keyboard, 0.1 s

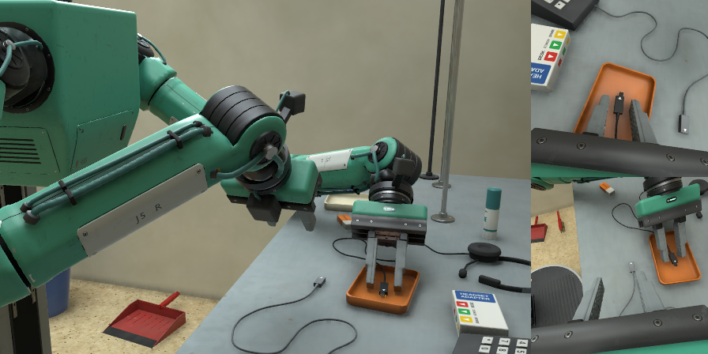R 35 229 708, 28 69 66, 92 -1 -39, 44. L 175 332 737, -18 68 -71, -97 0 25, 28. Camera 351, 0 23 97, 100 -1 0

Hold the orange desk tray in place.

-
